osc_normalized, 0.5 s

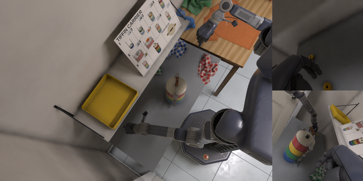R 375 -281 372, 3 13 -99, 25 96 14, 24, tips 15 20 124, 15 74 125, 6 44 74, -10 40 66, -22 39 60. L 516 365 53, 0 0 -100, -94 -34 0, 42, tips 15 -18 124, 24 -76 126, 6 -75 125, -10 -40 66, -21 -39 60. Base. Camera 207 446 1484, 29 -21 -93, -82 -55 -13

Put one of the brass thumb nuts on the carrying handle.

[0.000, 0.000, 0.000, 0.000, 0.000, 0.000, 0.49, 0.000, 0.000, 0.000, 0.000, 0.000, 0.000, 0.000, 0.000, 0.000, 0.000, 0.000, 0.000, 0.000, 0.000, 0.000, 0.004, 0.001, -0.195, 0.000, 0.000, 0.000, 0.34, 0.000, -0.044, -0.007, -0.001, 0.036, -0.007, 0.000, 0.027, -0.007, 0.000, 0.000, 0.000, -0.001, 0.000, -0.007, 0.000, 0.000, 0.000]
